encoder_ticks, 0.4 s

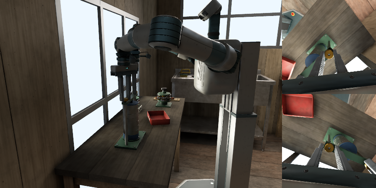R joints 113 11 -106 106 -71 74 88, 508 36 1068, 0 0 -100, -1 100 0, 41. L joints 110 41 -105 112 -77 83 17, 554 200 1066, 0 0 -100, 78 63 0, 29. Torso joints 735. Base. Camera 500 1207 1323, -2 -97 -23, -100 3 -1
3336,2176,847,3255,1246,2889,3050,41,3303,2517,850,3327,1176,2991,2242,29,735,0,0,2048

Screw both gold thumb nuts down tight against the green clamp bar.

3342,2173,839,3253,1252,2882,3127,1,3296,2519,859,3324,1173,2998,2160,1,736,0,0,2048
